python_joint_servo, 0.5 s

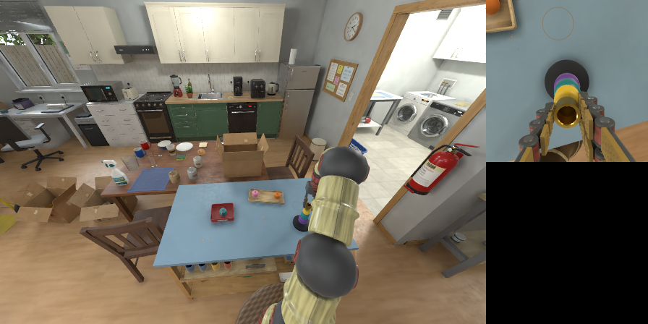R joints 57 22 30 82 0 46 166, 364 -518 198, 0 0 -100, -68 -73 0, 30. Torso joints 334. Base. Camera 49 141 999, 67 -42 -61, -53 -85 0
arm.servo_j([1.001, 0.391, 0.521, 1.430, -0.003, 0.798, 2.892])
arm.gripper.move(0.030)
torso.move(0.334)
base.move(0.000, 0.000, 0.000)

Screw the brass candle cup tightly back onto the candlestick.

arm.servo_j([1.005, 0.393, 0.520, 1.429, 0.009, 0.801, 2.924])
arm.gripper.move(0.040)
